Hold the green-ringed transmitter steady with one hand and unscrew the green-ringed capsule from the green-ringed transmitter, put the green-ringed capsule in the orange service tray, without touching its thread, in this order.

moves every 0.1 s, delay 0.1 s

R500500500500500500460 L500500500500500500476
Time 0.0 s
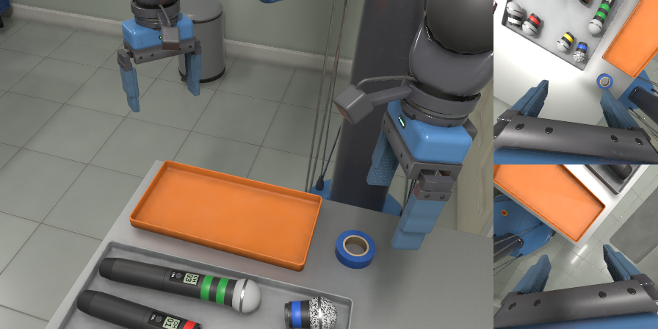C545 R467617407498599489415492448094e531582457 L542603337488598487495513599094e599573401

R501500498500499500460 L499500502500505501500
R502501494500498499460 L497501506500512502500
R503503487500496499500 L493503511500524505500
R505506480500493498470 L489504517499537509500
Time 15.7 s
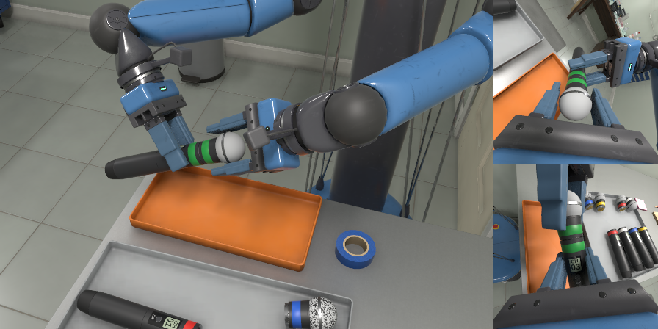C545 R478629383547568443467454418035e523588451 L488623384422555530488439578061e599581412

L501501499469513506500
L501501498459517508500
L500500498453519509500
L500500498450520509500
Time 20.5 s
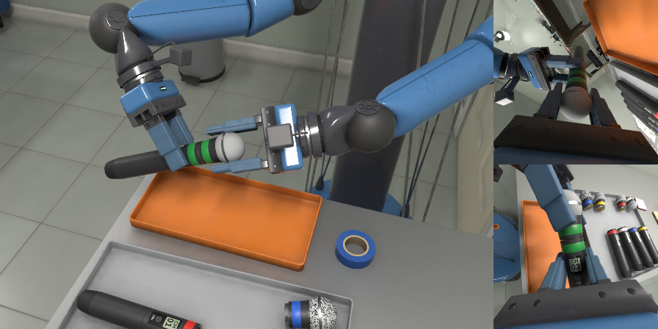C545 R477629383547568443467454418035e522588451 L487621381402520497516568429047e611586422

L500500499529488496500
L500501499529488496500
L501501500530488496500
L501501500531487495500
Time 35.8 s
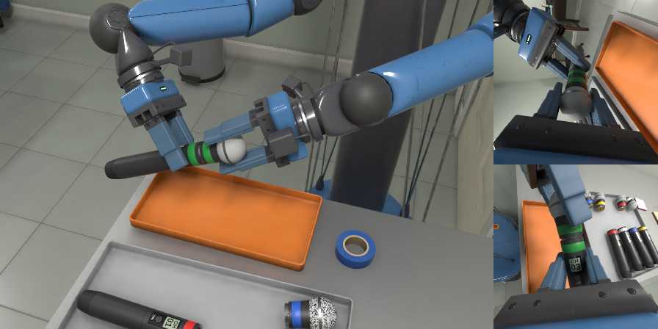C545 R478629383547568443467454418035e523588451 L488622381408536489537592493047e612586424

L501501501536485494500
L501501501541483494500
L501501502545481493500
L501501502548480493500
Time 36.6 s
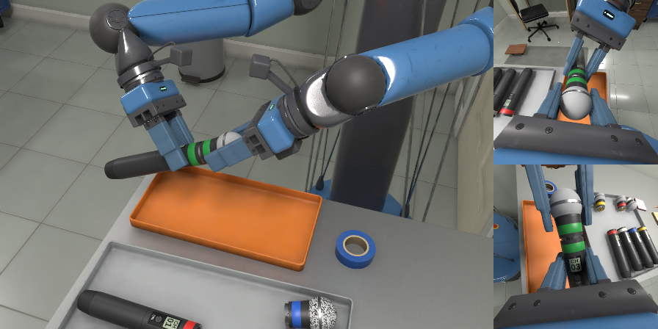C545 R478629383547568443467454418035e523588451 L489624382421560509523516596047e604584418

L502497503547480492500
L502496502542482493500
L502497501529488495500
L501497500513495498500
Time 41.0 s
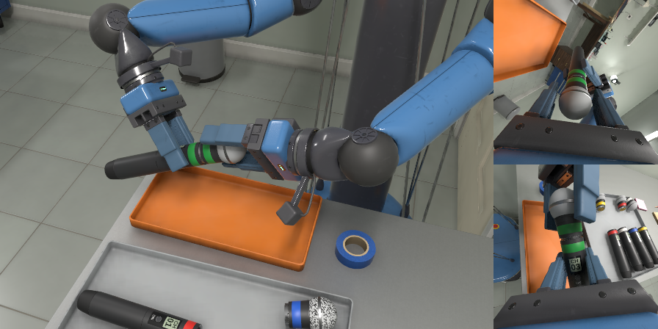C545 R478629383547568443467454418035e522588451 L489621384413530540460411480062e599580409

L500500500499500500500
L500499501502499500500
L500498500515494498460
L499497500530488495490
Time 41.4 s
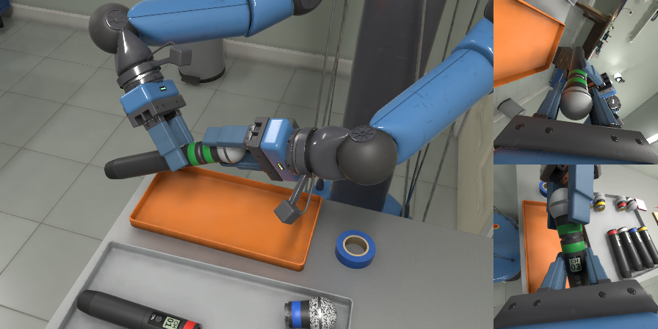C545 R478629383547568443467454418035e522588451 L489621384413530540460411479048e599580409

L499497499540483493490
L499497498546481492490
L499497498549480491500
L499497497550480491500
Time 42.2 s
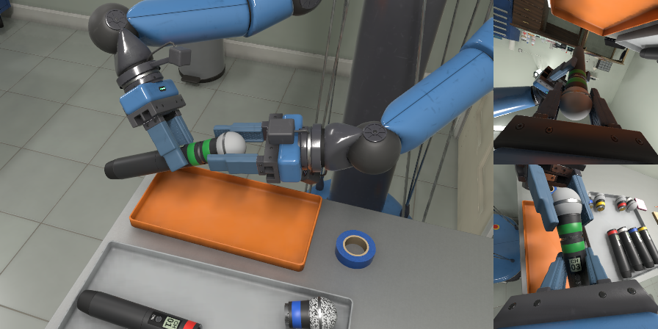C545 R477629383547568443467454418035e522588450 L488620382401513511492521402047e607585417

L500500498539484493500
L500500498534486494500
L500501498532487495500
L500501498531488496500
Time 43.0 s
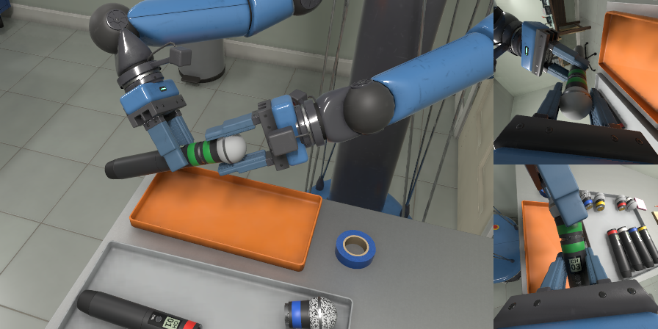C545 R477629383546568443466454418035e522588451 L488622381405531490532590471047e612586424

L501501500531488495500
L500501500532488495500
L500501500535486495500
L501501501539484494500
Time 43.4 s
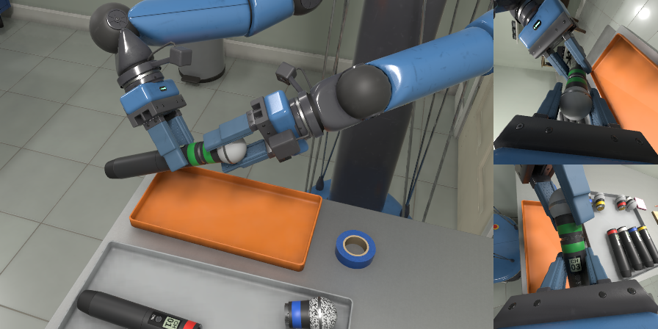C545 R477629383546568443466454418035e523588451 L488622381411545490541587528047e611586423

L501501502543482493500
L501501502547480493500
L502501502550479492500
L502500503551479492500
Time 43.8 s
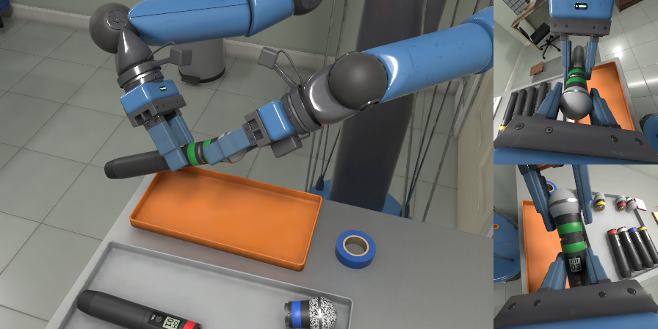C545 R477629383546568443467454418035e523588451 L489623382418557500534549580047e608585421

L503499503550479492500
L503498503550479492500
L502497503549480492500
L502497503544482492500
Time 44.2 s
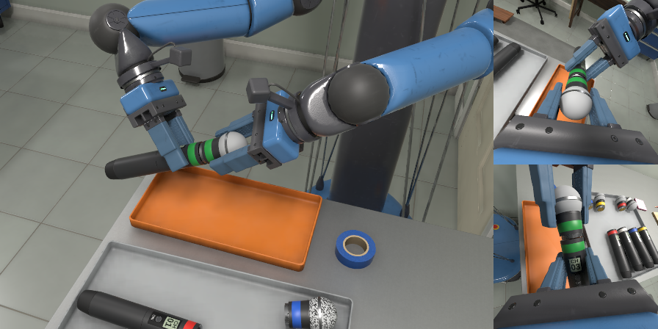C545 R478629383547567443467454418035e522588451 L490623383422559520506475597047e603583416

L502497503534486494500
L501499501519492497500
L500499501
hold
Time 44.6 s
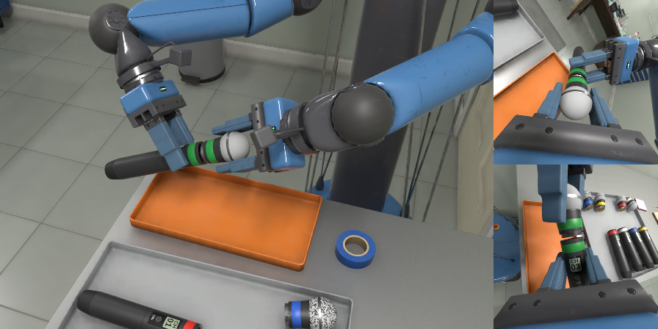C545 R478629383547568443467454418035e522588451 L490623383422554530488439578047e601582412

hold
L502498500
R500499499501500501500 L504498499
R499501495503500502500 L508498499
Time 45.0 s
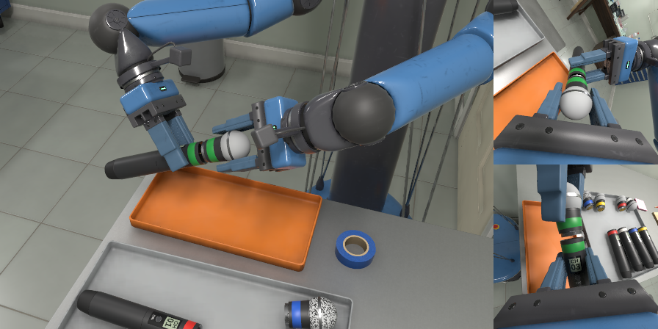C545 R478629383547568443467454418035e522588451 L491622383422554530488439578047e601582413

R498504489505500503500 L509498499499501500500
R496508479509499505500 L507506498493502502500
R495511469513499506500 L502517498486502505500
R497512464516499507500 L498525498481503506500
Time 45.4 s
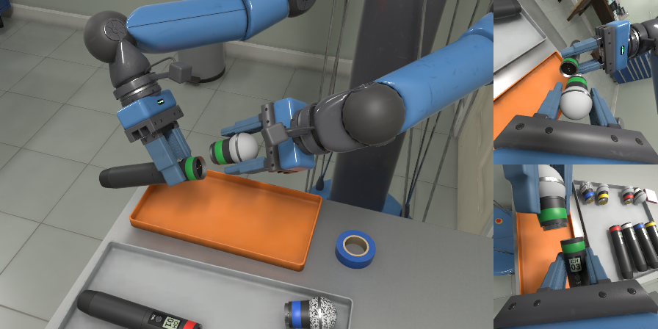C545 R476632376544576452470462413035e519588449 L494624383421555528491445583047e603583414

R501513462517499508500 L496529498478503506500
R506512460516499508500 L496530498478504506500
R509512459516499508500 L496529499478504505500
R510511461516499508500 L496526499479503504500
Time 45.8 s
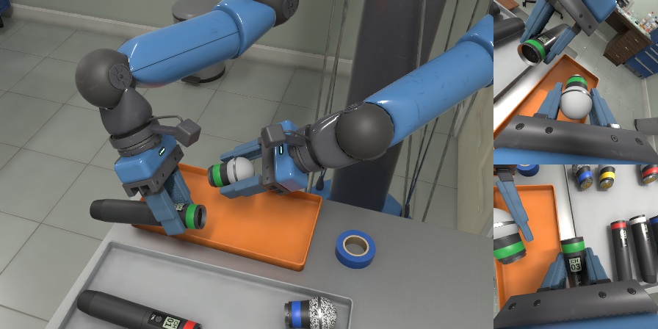C545 R478639358535590474475482405035e510586437 L492637382417554515499473596047e605584416

R509510464514499508500 L497524499481502503500
R506507473510499506500 L498517499486502502500
R504503483507500504500 L499510500491502501500
R502500493 L500504500
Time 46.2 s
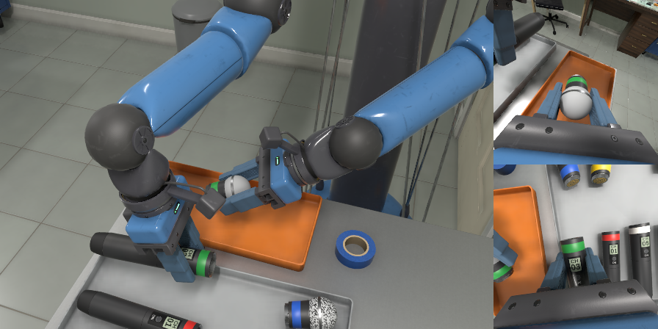C545 R481643344526596493477499403035e505581420 L490646381416554504504498600047e603584417

L500501501
hold
hold
R500503500 L500502500
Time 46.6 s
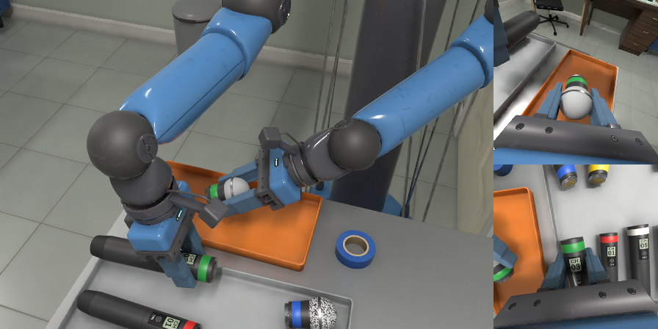C545 R482643343525597494477500403035e504580418 L490647381416554503504500600047e603583417

R500507500 L500506500500500501500
R500513500 L500509500
R500518500 L501512500
R500519500 L501511500
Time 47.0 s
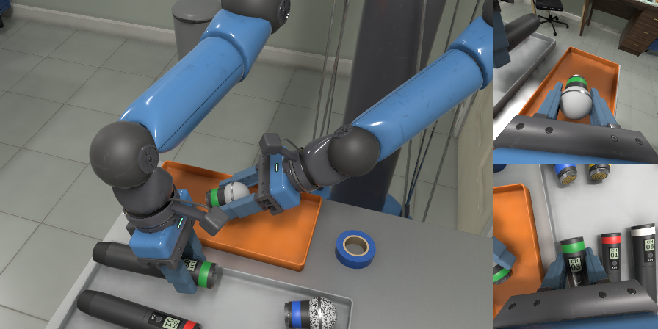C545 R482648343526596494477500403035e504580417 L490650381415553503504500600047e601583416

R500518500 L501509500
R500514501 L500506500
R500510501 L500503500
R500506500
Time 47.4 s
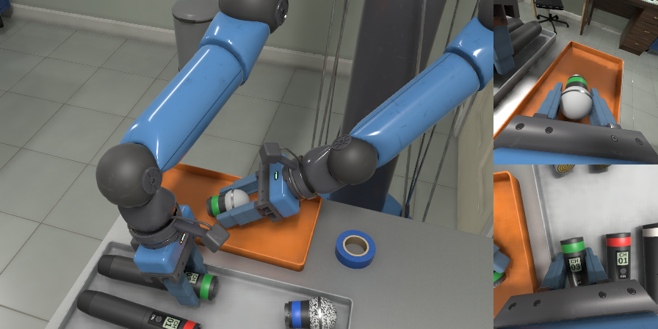C545 R482656343526596494477500403035e503579416 L490654381415553503504500600047e599582415

R500503500
hold
hold
hold
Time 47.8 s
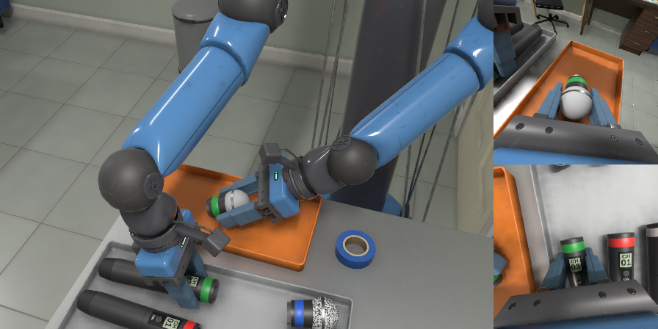C545 R482657343525597494477500403035e503579415 L490654381415553503504500600047e599582415

hold
hold
hold
R500500500500500500512 L500500501500500500519
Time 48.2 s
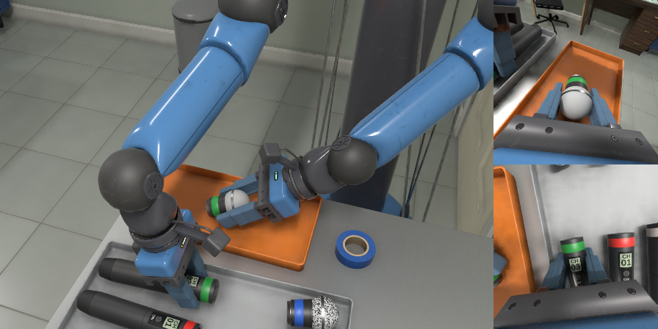C545 R482657343525597494477500403035e503579415 L490654381415553503504500600047e599582415

hold
hold
hold
hold
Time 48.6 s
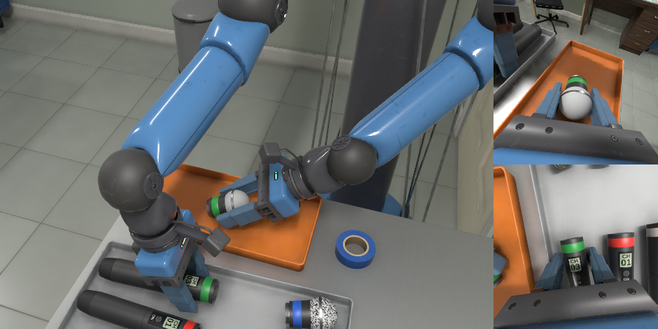C545 R482657343525597494477500403047e503579415 L490654381415553503504500600057e599582415

hold
R500498500 L501498500
R500493501 L502494500
R499486501 L504488500
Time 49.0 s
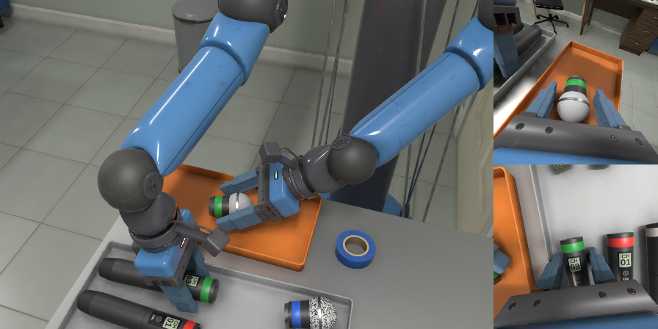C545 R482657343525597494477500403047e503579415 L490654381415553503504500600066e599582415

R499476501 L507478500
R497468501500500499500 L511470499500500499500
R495465501500500497500 L516465498500500497500
R492466501499500493500 L521464498500500495500
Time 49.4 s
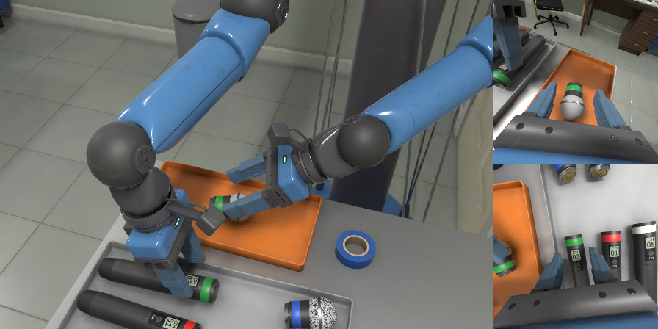C545 R481645344526596493477500403047e504580417 L494643381416554503504500600066e606585419

R487469502497500488500 L526465496500500492500
R484471503496500484500 L527468495500500490500
R483473503497499482500 L521477497499500492500
R484475502497499484500 L512487498500500496500
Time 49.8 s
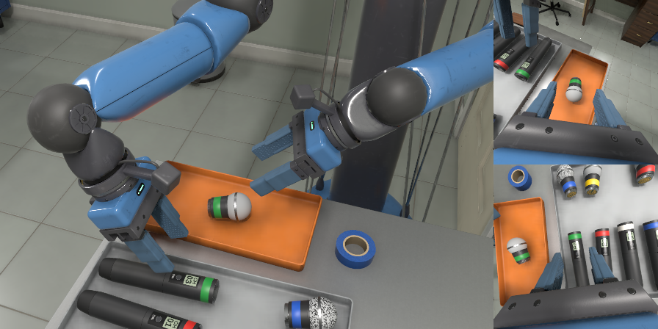C545 R474630345547587489477500403047e495577415 L506628379424565502503500600066e616587424

R489482502497500489500 L505495499500501498500
R494489501498500493500
R498495501
R500498500
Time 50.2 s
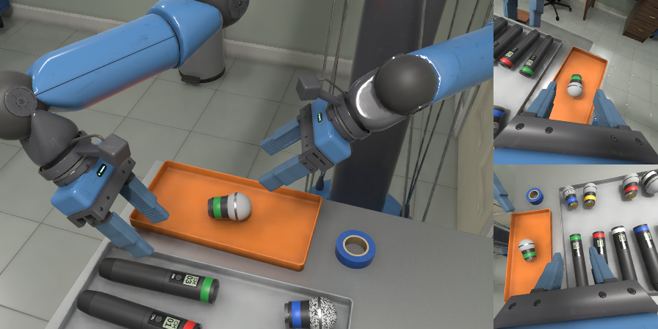C545 R470625345557581487477500403047e490574413 L508627379425566503504500600066e617587424

hold
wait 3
R500500500 L499499500
hold
hold
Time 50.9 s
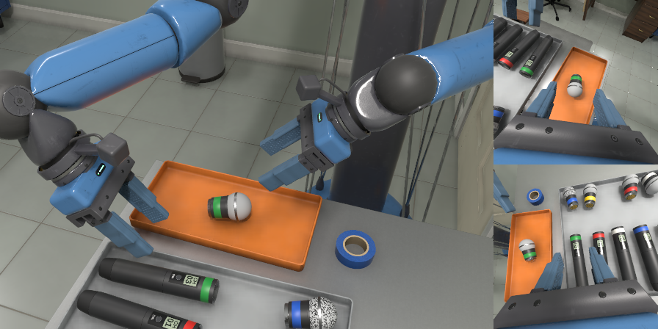C545 R470625345557581487477500403047e489574413 L507626379425566503504500600066e617587424

R500500500 L500500500
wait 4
R501500500
hold
hold
hold
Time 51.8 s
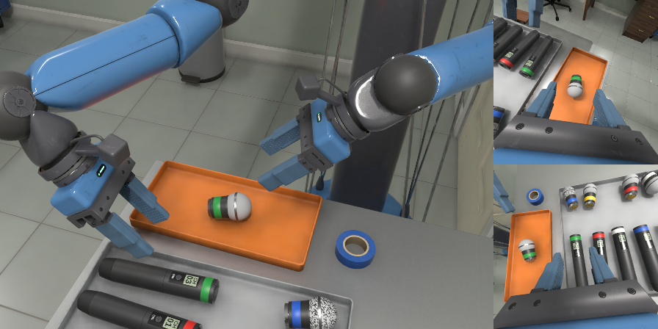C545 R471625345557581487477500403047e489574413 L507626379425566503504500600066e616587424

hold
hold
hold
hold
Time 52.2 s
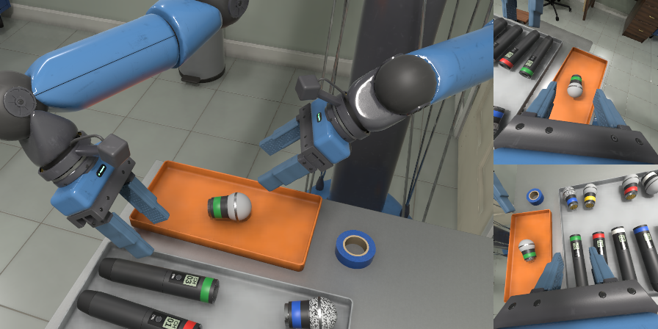C545 R471625345557581487477500403047e489574413 L507626379425566503504500600066e616587424

done
